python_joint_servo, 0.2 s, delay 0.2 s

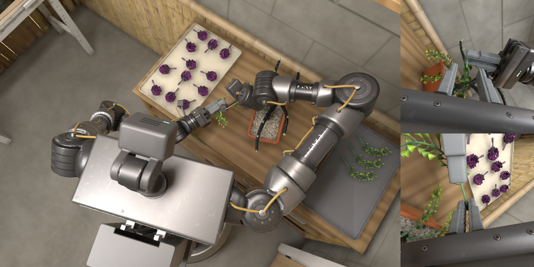R joints 101 30 -114 128 -48 -29 26, 490 -101 954, 40 37 -84, 35 78 52, 7. L joints 35 17 -104 113 64 -21 -108, 443 -67 939, 77 -64 10, -41 -37 83, 36. Torso joints 742. Base. Camera 15 -151 1983, 26 11 -96, 28 -96 -4
right.servo_j([1.765, 0.532, -1.982, 2.239, -0.830, -0.500, 0.462])
right.gripper.move(0.007)
left.servo_j([0.616, 0.297, -1.821, 1.979, 1.110, -0.363, -1.892])
left.gripper.move(0.036)
torso.move(0.742)
base.move(0.000, 0.000, 0.000)

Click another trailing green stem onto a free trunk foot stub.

right.servo_j([1.765, 0.530, -1.983, 2.240, -0.833, -0.506, 0.473])
right.gripper.move(0.000)
left.servo_j([0.624, 0.289, -1.819, 1.964, 1.104, -0.371, -1.878])
